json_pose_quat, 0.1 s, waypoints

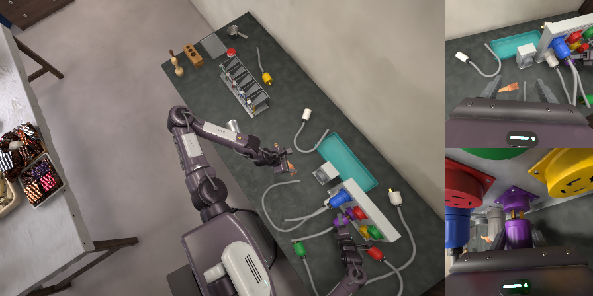R 552 -89 62, 44 68 -59, 7 -68 -73, 49. L 445 244 278, 63 -23 -75, -34 -94 0, 74. Base. Camera 170 75 1393, 2 33 -94, 89 -44 -13
{"right": {"position": [0.552, -0.089, 0.062], "rotation": [0.396, -0.890, 0.061, -0.219], "gripper": 0.049}, "left": {"position": [0.445, 0.244, 0.278], "rotation": [0.063, 0.920, -0.162, 0.351], "gripper": 0.074}, "base": [0.000, 0.000, 0.000]}

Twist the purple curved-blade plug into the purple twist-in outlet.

{"right": {"position": [0.556, -0.088, 0.063], "rotation": [0.396, -0.890, 0.061, -0.218], "gripper": 0.039}, "left": {"position": [0.444, 0.243, 0.279]}}
